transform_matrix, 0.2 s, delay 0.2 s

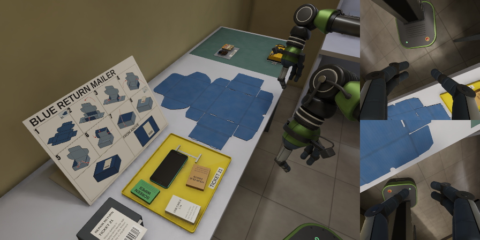R 553 -140 153, -9 -21 -97, 10 -97 20, 43, tips 0 -31 145, 12 30 146, -12 30 146. L 278 180 154, -12 -21 -97, 22 95 -24, 44, tips 0 31 145, 12 -30 146, -12 -30 146. Base. Camera 110 673 667, 62 -42 -66, -55 -83 1
right matrix: 0.991 0.102 -0.088 0.553 0.082 -0.975 -0.207 -0.140 -0.107 0.197 -0.974 0.153; gripper: 0.043; thumb: 0.000 -0.031 0.145; index: 0.012 0.030 0.146; middle: -0.012 0.030 0.146
left matrix: -0.969 0.217 -0.122 0.278 0.239 0.947 -0.213 0.180 0.069 -0.235 -0.969 0.154; gripper: 0.044; thumb: 0.000 0.031 0.145; index: 0.012 -0.030 0.146; middle: -0.012 -0.030 0.146
base: 0.000 0.000 0.000

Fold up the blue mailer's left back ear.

right matrix: 0.991 0.102 -0.086 0.551 0.083 -0.975 -0.208 -0.140 -0.105 0.199 -0.974 0.154; gripper: 0.044; thumb: 0.000 -0.031 0.146; index: 0.012 0.029 0.147; middle: -0.012 0.029 0.147
left matrix: -0.969 0.216 -0.120 0.277 0.238 0.947 -0.214 0.180 0.067 -0.236 -0.969 0.154; index: 0.012 -0.030 0.147; middle: -0.012 -0.030 0.147
base: 0.047 -0.022 0.029
